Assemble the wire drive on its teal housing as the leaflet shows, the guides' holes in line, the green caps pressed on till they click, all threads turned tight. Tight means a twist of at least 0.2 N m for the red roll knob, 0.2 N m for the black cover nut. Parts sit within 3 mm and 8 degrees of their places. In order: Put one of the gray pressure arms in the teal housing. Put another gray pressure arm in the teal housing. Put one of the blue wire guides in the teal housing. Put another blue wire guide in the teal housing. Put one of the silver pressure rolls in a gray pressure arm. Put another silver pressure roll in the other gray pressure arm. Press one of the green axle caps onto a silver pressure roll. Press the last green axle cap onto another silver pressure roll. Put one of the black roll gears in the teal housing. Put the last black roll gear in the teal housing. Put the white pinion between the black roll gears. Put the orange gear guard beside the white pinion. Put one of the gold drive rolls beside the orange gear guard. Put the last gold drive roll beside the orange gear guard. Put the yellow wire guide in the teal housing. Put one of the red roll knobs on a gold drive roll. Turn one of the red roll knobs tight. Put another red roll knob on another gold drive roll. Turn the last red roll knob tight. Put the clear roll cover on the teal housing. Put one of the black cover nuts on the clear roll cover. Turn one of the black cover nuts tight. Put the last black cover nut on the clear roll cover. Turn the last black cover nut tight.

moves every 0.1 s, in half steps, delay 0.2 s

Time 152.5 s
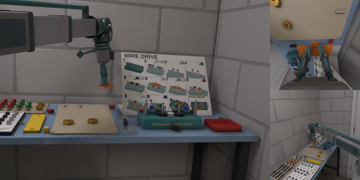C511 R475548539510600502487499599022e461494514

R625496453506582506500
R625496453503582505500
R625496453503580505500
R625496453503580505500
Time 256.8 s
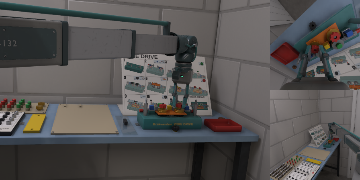C511 R549561513500600500412500548023e532505495

R500500500500638500500
R500500500500638500500
R500500500500638500500
R500500500500638500500
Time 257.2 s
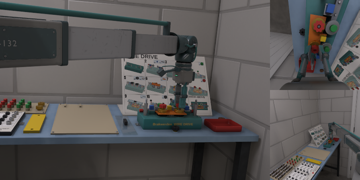C511 R549561513500600500474500596023e532505495

R500500500500636500500
R500500500500636500500
R500500500500636500500
R500500500500638500500
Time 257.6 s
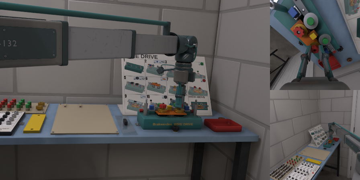C511 R549561513500600500551500586023e533505495

R500500500500638500500
R500500500500638500500
R500500500500638500500
R500500500500630500500
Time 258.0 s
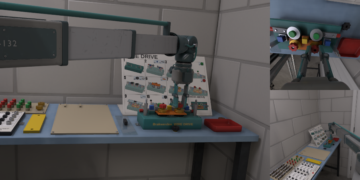C511 R549561513500600500598500522023e533505495

R500500500500592500500
R500500500500548500500
hold
hold
